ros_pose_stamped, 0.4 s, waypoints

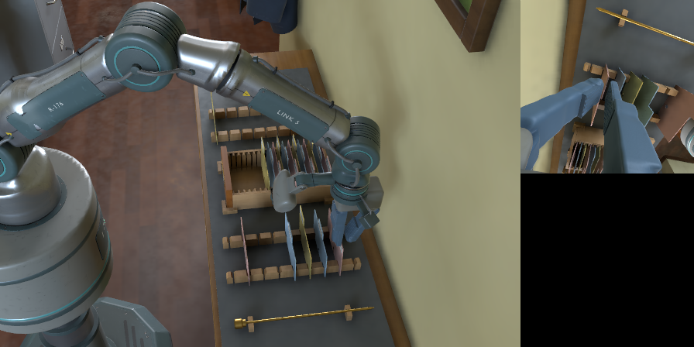R 642 -273 126, -1 0 -100, -99 13 1, 8. Base. Camera 305 -898 1041, 18 66 -73, 97 -26 1
pose: {position: {x: 0.6424, y: -0.2735, z: 0.1258}, orientation: {x: 0.660, y: -0.751, z: -0.003, w: 0.006}}
gripper: {position: 0.0080}
base: {forward: 0.0000, left: 0.0000, turn_left: 0.000}

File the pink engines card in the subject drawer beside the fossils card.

pose: {position: {x: 0.6449, y: -0.2745, z: 0.0943}, orientation: {x: 0.660, y: -0.751, z: -0.003, w: 0.006}}
gripper: {position: 0.0090}
